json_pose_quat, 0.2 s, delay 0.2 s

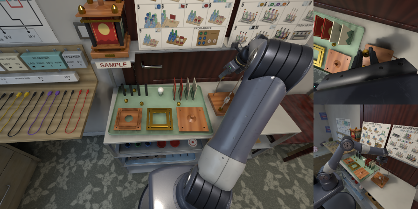R 597 -257 200, 32 20 -93, 53 -85 0, 22. Base. Camera 17 148 692, 62 -3 -78, -6 -100 0
{"arm": {"position": [0.597, -0.257, 0.200], "rotation": [0.053, -0.944, -0.270, -0.184], "gripper": 0.022}, "base": [0.000, 0.000, 0.000]}

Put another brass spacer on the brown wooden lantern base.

{"arm": {"position": [0.597, -0.258, 0.172], "rotation": [0.064, -0.934, -0.268, -0.229], "gripper": 0.019}}
